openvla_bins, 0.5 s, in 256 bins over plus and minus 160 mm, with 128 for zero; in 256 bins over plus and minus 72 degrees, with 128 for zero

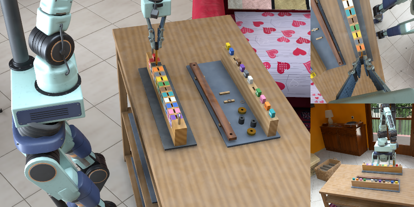R 4 -223 1824, 1 76 65, -98 14 -16, 11. Base. Camera 1169, -1 -77 -63

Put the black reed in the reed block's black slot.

128 140 139 128 128 128 13 128 128 128
